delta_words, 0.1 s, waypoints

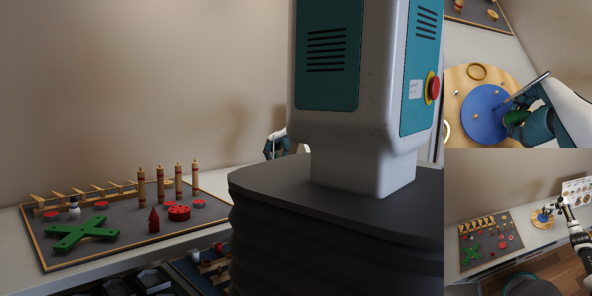R 202 314 1299, -4 100 3, -96 -5 26, 19, tips 15 29 124, 24 62 125, 6 63 125, -10 43 57, -22 41 52. Base. Camera 1205, 0 20 98, 100 0 0

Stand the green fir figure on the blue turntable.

R down 3 tipnear 1 close 15t501507498i499497499m500496498r500500500l500499500 B500500500
